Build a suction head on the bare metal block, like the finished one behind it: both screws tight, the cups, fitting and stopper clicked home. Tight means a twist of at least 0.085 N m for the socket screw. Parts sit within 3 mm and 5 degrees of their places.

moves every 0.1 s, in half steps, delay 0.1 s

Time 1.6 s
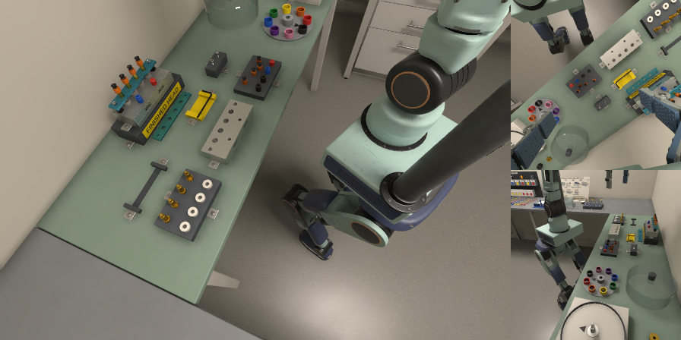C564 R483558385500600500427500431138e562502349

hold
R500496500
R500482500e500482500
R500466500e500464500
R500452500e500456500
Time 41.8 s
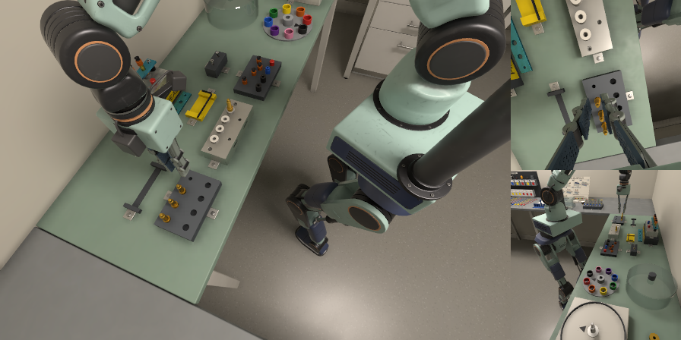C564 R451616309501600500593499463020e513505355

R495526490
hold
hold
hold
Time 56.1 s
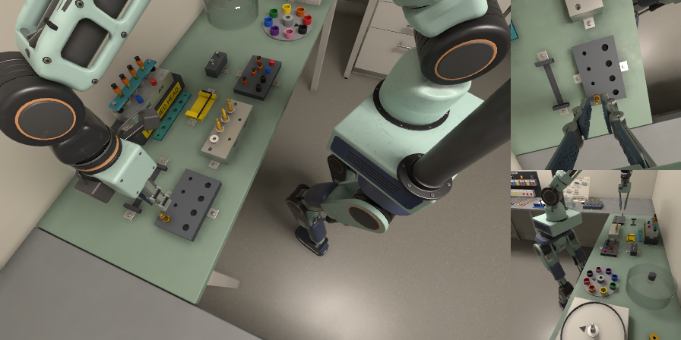C564 R443617291501600500593499463020e505512345

R495526490
hold
hold
R500500500
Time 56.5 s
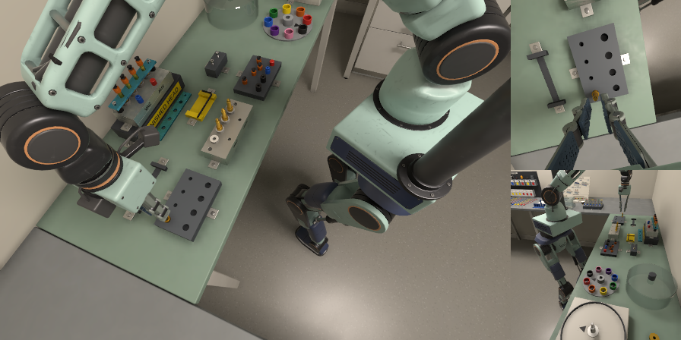C564 R442621289500600500593500462020e502515342

R500504500
R500520500e491512504
R498536499
R498540499
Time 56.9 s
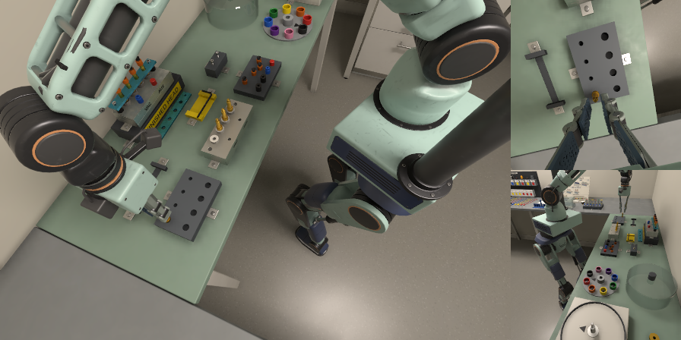C564 R442624289500600500593500463020e501516342

R500532500
R500518500
R500506500
hold
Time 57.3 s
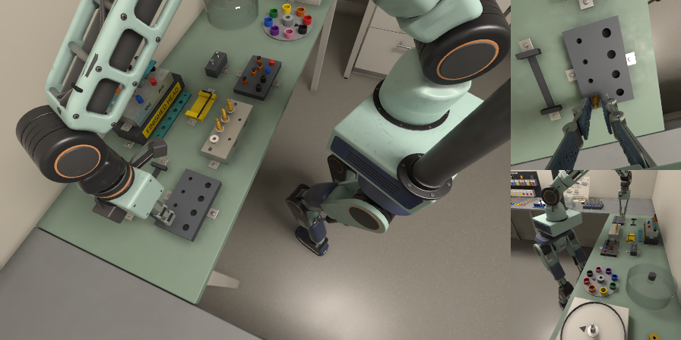C564 R442630289500600500593500463020e499519342

R500500500500500500480
hold
hold
hold
hold
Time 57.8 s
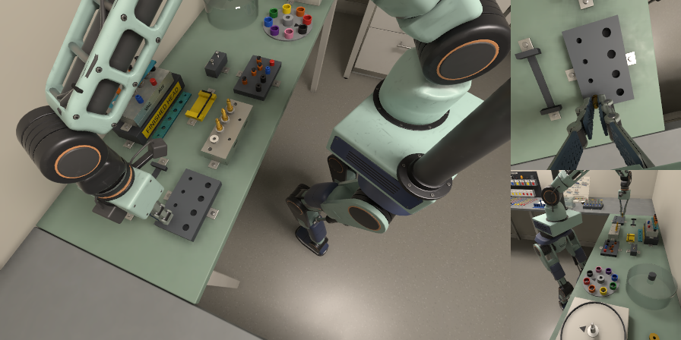C564 R442630289500600500593500463010e499519342

hold
hold
hold
R500478500
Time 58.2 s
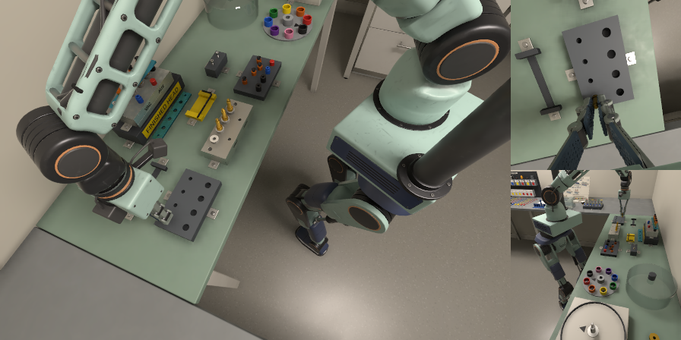C564 R442630289500600500593500463009e499519342

R501454502
R508442515
R516448532
R527466556
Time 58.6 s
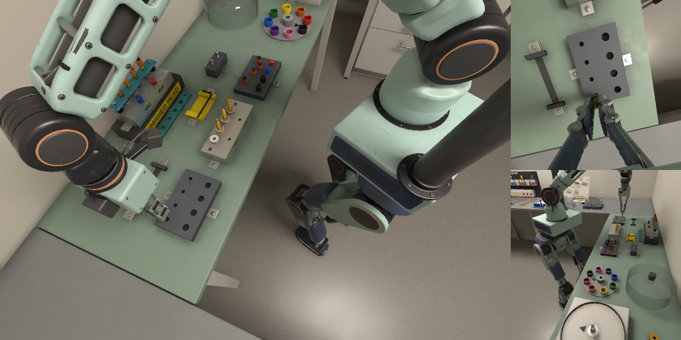C564 R443622290500600500593500463009e502515343

R537484580
R542498591
R545500595
R546502593e550468550
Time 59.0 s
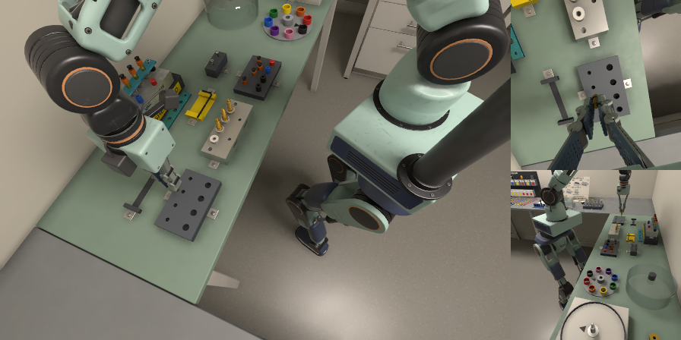C564 R450617305499600499593500462009e512506353

R546502593e551472548
R545502595
R544500592
R536500575
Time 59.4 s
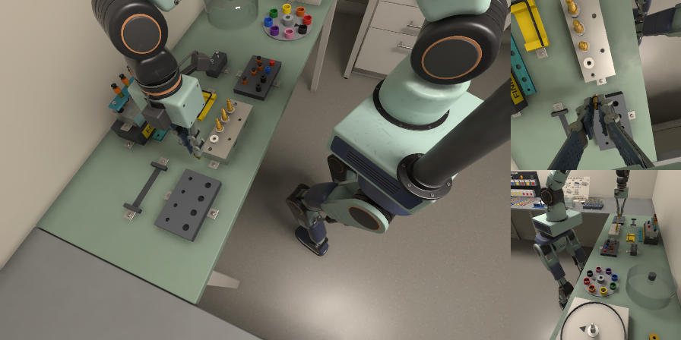C564 R460618326500600499593500462009e524499363

R527500556
R514502529
hold
R500500500
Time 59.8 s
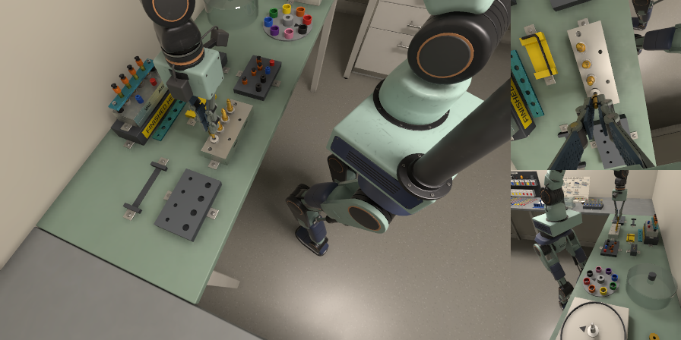C564 R466618338500600499593500462009e531496367

R498498499502500501500
hold
R500500500
hold
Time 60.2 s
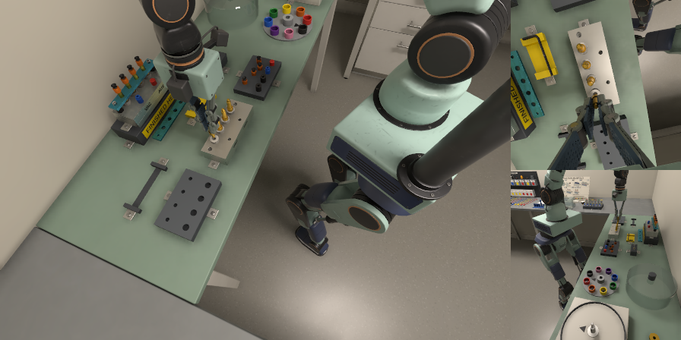C564 R466618338500600500593500462009e531496367

hold
hold
R498508501
R498514501
R498518499
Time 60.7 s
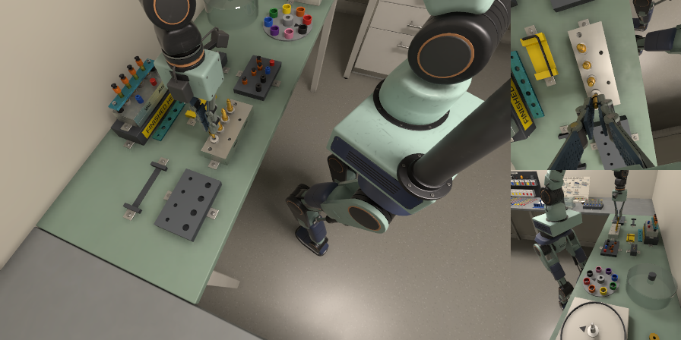C564 R466619338500600500593500462009e531496367

R501516498
R502510501
hold
hold
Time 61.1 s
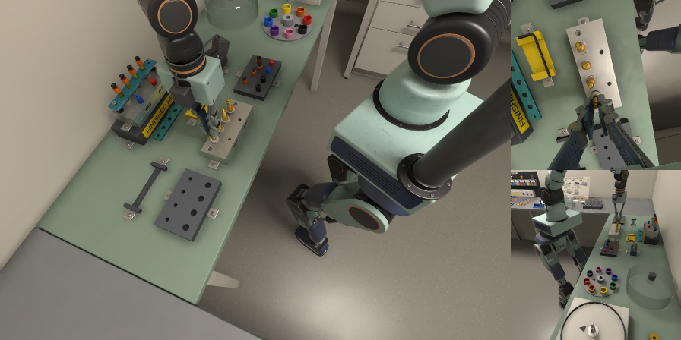C564 R466622338500600500593500462009e529497367

R500498500
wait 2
R500510500
R500520500500500500511
R500516500
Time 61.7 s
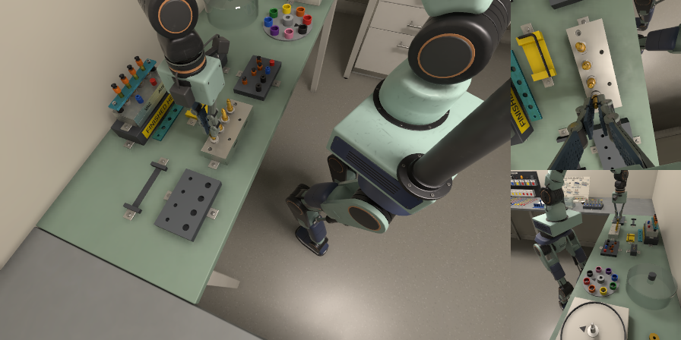C564 R466622338500600500593500462009e528497367

hold
hold
R500498500
R500480500
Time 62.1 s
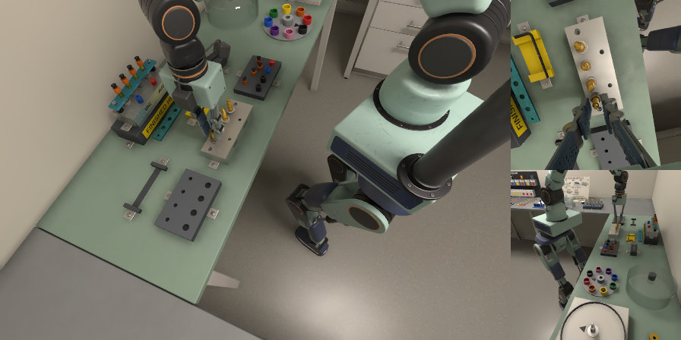C564 R466624338500600500593500462020e527498368

R501460502
R509456513
R518464530500500500505
R535480558
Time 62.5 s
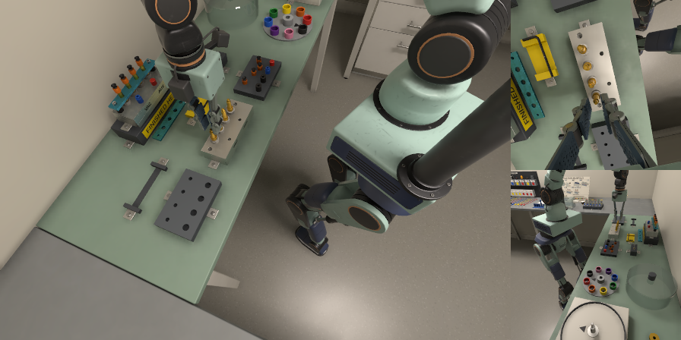C564 R467618339500600500593500462020e532495367

R548492579
R554500587
R553500589
R553500589e550488515
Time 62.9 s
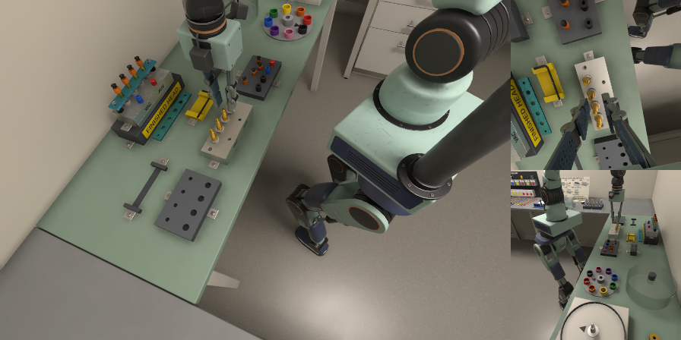C564 R476615354499600500593501462025e544490369

R553500590
R553502589
R551508582
R538528563
